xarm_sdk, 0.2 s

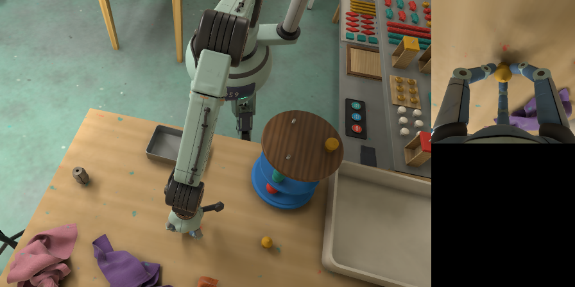R 544 -218 29, 0 0 -100, 91 -41 0, 27, tips 0 -22 146, 19 11 146, -18 10 146. Base. Camera 828 -226 962, -51 12 -85, 13 99 6
arm.set_servo_cartesian([543.8, -217.9, 28.6, -179.9, 0.0, 66.0])
arm.set_gripper_position(161)
arm.move_thumb(0.0, -22.0, 145.8)
arm.move_index(18.6, 10.7, 145.6)
arm.move_middle(-18.1, 10.5, 145.8)
base.move(0.0, 0.0, 0.0)

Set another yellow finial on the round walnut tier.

arm.set_servo_cartesian([541.8, -214.9, 54.6, -179.9, 0.0, 70.0])
arm.set_gripper_position(72)
arm.move_thumb(0.0, -14.7, 142.8)
arm.move_index(9.4, 5.3, 141.2)
arm.move_middle(-8.4, 5.3, 141.1)
